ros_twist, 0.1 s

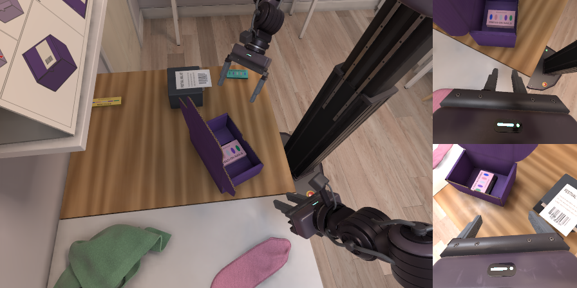R 252 -152 105, 56 32 -77, 48 -88 -3, 104. L 313 197 95, 10 -57 -82, -99 -6 -9, 30. Base. Camera 548 241 668, -24 -40 -88, -89 46 4

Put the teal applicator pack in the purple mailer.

right_twist: {linear: {x: -0.117, y: -0.179, z: -0.002}, angular: {x: 0.05, y: -0.09, z: 0.57}}
right_gripper: {position: 0.104}
left_twist: {linear: {x: 0.000, y: 0.000, z: 0.000}, angular: {x: 0.00, y: 0.00, z: 0.00}}
left_gripper: {position: 0.030}
cmd_vel: {linear: {x: 0.000, y: 0.000}, angular: {z: 0.00}}
